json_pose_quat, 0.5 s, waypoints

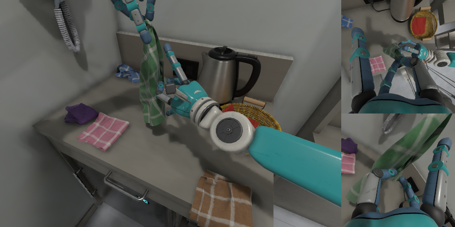R 510 109 317, 67 74 0, 74 -67 0, 10, tips 0 -12 121, 91 0 113, 0 12 121, -95 0 110. L 488 143 470, 32 -25 -91, 27 -90 34, 0, tips 0 9 124, 85 0 117, 0 -4 123, -76 0 122. Base. Head 13 41. Camera 158 18 533, 73 16 -66, 22 -98 0
{"right": {"position": [0.510, 0.109, 0.317], "rotation": [0.287, -0.648, -0.286, -0.645], "gripper": 0.010, "thumb": [0.000, -0.012, 0.121], "index": [0.091, 0.000, 0.113], "middle": [0.000, 0.012, 0.121], "ring": [-0.095, 0.000, 0.110]}, "left": {"position": [0.488, 0.143, 0.470], "rotation": [0.154, 0.965, 0.161, 0.138], "gripper": 0.000, "thumb": [0.000, 0.009, 0.124], "index": [0.085, 0.000, 0.117], "middle": [0.000, -0.004, 0.123], "ring": [-0.076, 0.000, 0.122]}, "base": [0.000, 0.000, 0.000], "head": [0.218, 0.721]}

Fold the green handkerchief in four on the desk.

{"right": {"position": [0.513, 0.113, 0.316], "rotation": [0.240, -0.665, -0.240, -0.666], "gripper": 0.015, "thumb": [0.000, -0.015, 0.123], "index": [0.096, 0.000, 0.108], "middle": [0.000, 0.015, 0.123], "ring": [-0.097, 0.000, 0.108]}, "left": {"position": [0.487, 0.143, 0.469], "thumb": [0.000, -0.001, 0.118], "index": [0.085, 0.000, 0.118], "middle": [0.000, 0.009, 0.115], "ring": [-0.075, 0.000, 0.122]}, "head": [0.221, 0.722]}
